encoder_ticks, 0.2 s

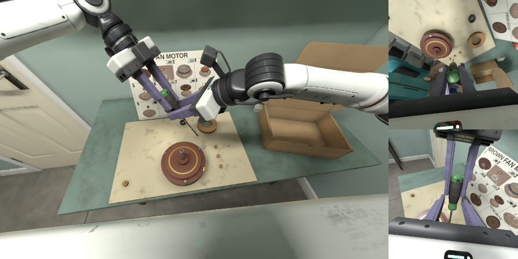R joints 81 44 -80 127 -115 51 -151, 442 22 232, 39 66 -64, 87 -50 0, 50. L joints 99 32 -92 82 131 -82 109, 452 38 256, -30 -51 -81, 87 -50 0, 33. Torso joints 392. Base. Camera 143 -7 531, 59 -5 -81, -9 -100 0
2969,2547,1140,3497,736,2633,334,50,3179,2407,1004,2976,3544,1116,3287,33,392,0,0,2048

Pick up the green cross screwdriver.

2988,2590,1158,3530,779,2641,322,50,3179,2407,1005,2977,3544,1116,3288,23,392,0,0,2048
